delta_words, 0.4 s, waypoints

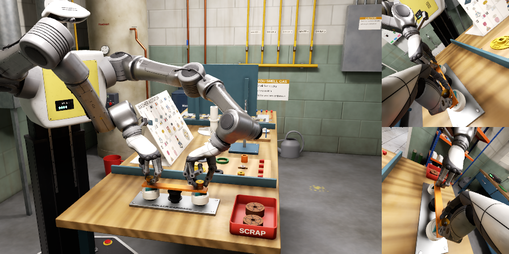R -139 455 1033, 1 100 2, 73 1 -69, 17, tips 16 33 134, 26 64 134, 7 68 135, -12 46 60. L 28 455 990, 0 100 -2, 95 0 -31, 16, tips 16 -36 133, 26 -70 135, 4 -67 135, -11 -47 60. Base. Camera 1324, 0 26 96, 100 1 0

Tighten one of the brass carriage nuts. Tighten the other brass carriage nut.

R left 2 tipnear 1 cw 22 tipleft 1 close 15t502530488i498489496m499482492r500500501 L left 1 up 1 away 2 tipaway 1 cw 23 tipright 1 close 16t504467485i497514495m503516493r500500500 B500500500
